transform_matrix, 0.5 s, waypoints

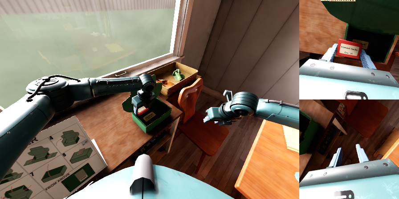R 416 -323 182, 37 -4 -93, -10 -99 0, 43. L 523 22 167, 19 15 -97, 60 -80 -1, 69. Base. Camera 113 -4 613, 74 -3 -67, -4 -100 0
right matrix: 0.925 -0.103 0.365 0.416 -0.094 -0.995 -0.041 -0.323 0.368 0.003 -0.930 0.182; gripper: 0.043
left matrix: 0.778 0.600 0.189 0.523 0.581 -0.800 0.149 0.022 0.240 -0.006 -0.971 0.167; gripper: 0.069
base: 0.000 0.000 0.000

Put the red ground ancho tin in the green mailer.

right matrix: 0.925 -0.103 0.366 0.416 -0.094 -0.995 -0.040 -0.323 0.368 0.002 -0.930 0.182
left matrix: 0.766 0.612 0.198 0.571 0.595 -0.791 0.144 -0.021 0.245 0.007 -0.970 0.121; gripper: 0.064
